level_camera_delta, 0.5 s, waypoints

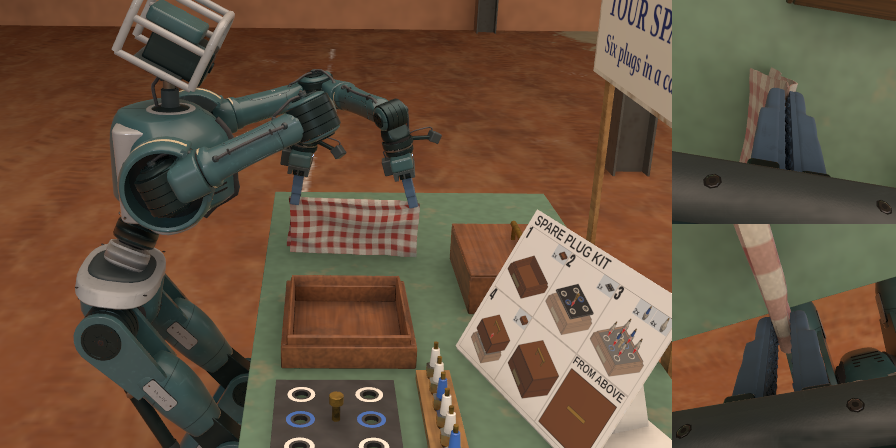R -84 698 1952, -14 99 1, -7 0 -100, 11. L 184 698 1935, 27 96 -1, -7 0 -100, 2. Base. Camera 841, 0 36 93, 100 -1 0

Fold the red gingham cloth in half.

R495533434500500500495 L496533433500500500498 B500500500
